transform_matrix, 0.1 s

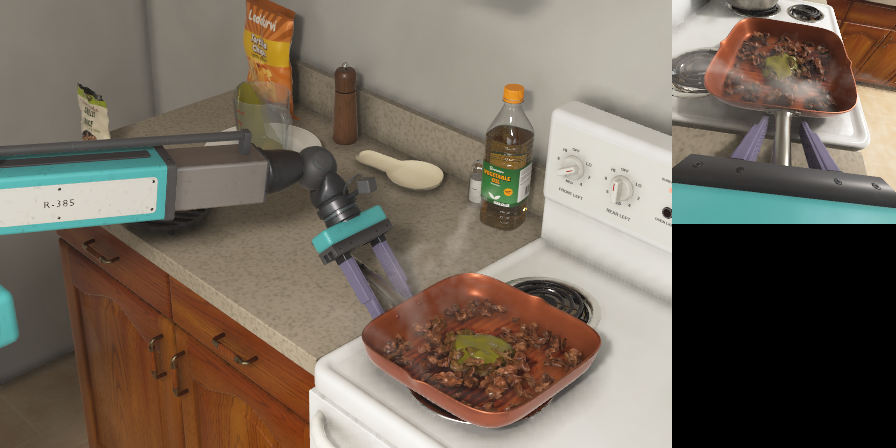R 674 -380 29, 1 -72 -70, -100 -1 0, 58. Camera -394 -1410 1060, 58 64 -51, 74 -67 0
matrix: 0.007 -1.000 0.010 0.674 -0.698 -0.012 -0.716 -0.380 0.716 -0.002 -0.698 0.029; gripper: 0.058

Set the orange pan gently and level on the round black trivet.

matrix: 0.007 -1.000 0.010 0.674 -0.695 -0.012 -0.719 -0.381 0.719 -0.002 -0.695 0.032
